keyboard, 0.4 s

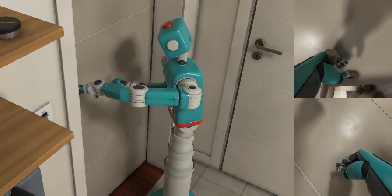R -147 1096 1667, -78 57 25, -55 -82 17, 0, tips 8 29 81, 15 32 82, 2 32 83, -8 33 80, -18 33 72. L -322 998 1422, -70 65 -30, 64 38 -67, 13, tips 9 -23 81, 15 -45 83, 2 -47 83, -10 -52 82, -19 -54 74. Camera 1974, 2 57 82, 100 -4 0

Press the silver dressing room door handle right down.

R> a9 r1 w5 e1 L> d9 r23 w12 i12 l9 z33 thumb 0 -2 0 index -1 -3 -1 middle 0 -3 -1 little 0 -2 -1
